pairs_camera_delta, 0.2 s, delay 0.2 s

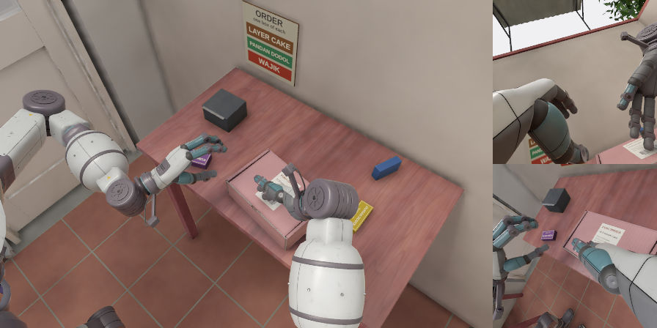R 3 130 884, -81 49 33, 20 -30 93, 35, tips 73 128 92, 38 177 120, 6 190 126. L -86 -8 968, 82 -9 56, -29 78 55, 70, tips 21 -13 154, 30 -103 155, 6 -103 155. Base. Camera 964, -6 -58 -81

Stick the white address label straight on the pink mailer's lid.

R: position x=+0 y=+6 z=+7 rotation rx=-0.1 ry=-0.2 rz=+0.0 grip=-1 thumb thumb_x=+0 thumb_y=+1 thumb_z=+0 index index_x=+1 index_y=+0 index_z=+0 middle middle_x=+0 middle_y=+0 middle_z=+0 | L: position x=+0 y=+0 z=+0 grip=+1 thumb thumb_x=+0 thumb_y=+0 thumb_z=+0 index index_x=+0 index_y=+0 index_z=+0 middle middle_x=+0 middle_y=+0 middle_z=+0 | base forward=+0 left=+0 turn_left=+0.0
